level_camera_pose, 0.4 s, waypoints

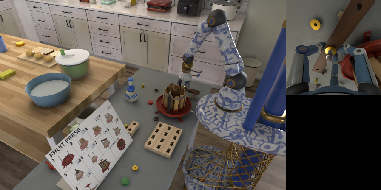R 289 863 1196, -1 100 0, -48 0 -88, 29, tips 0 -31 146, 13 14 142, -12 14 142. Base. Camera 1703, -1 61 79, 100 1 0
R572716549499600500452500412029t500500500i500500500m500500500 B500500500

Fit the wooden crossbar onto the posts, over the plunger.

R572690549499600500452500412014t500519493i493490495m507489495
